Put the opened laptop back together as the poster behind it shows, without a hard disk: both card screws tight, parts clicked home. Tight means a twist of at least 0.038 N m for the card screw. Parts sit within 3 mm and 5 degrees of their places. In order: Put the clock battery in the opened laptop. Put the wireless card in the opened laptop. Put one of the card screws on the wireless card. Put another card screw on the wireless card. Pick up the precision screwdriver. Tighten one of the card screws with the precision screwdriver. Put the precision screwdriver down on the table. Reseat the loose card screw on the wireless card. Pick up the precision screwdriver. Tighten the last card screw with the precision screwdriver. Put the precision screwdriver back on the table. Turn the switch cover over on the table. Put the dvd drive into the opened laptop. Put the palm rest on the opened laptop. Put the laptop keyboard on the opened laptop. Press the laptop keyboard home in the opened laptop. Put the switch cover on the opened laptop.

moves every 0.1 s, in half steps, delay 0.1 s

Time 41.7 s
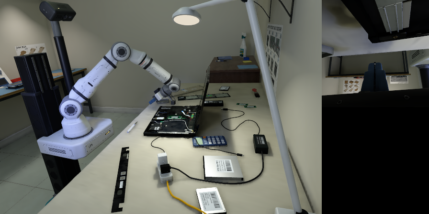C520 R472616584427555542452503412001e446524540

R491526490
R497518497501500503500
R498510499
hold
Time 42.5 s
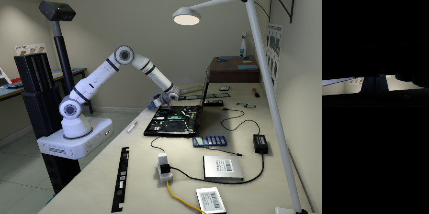C520 R469621582425548545448500414001e450528539

R500502500501500503511
hold
hold
hold
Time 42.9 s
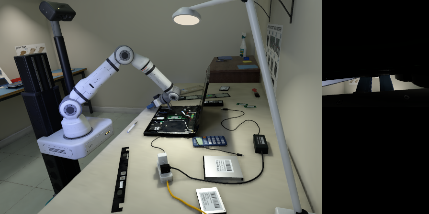C520 R469621582425548545448500414012e450528539

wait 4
R500498500
R500492500
R500486500502500501500
R500484500
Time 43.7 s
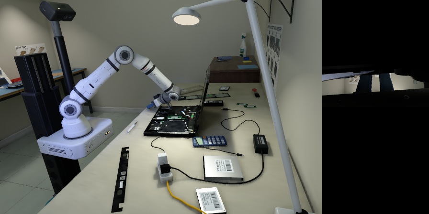C520 R469620582424547545448500414012e449527539

R500490500
hold
hold
R496490494498498499500
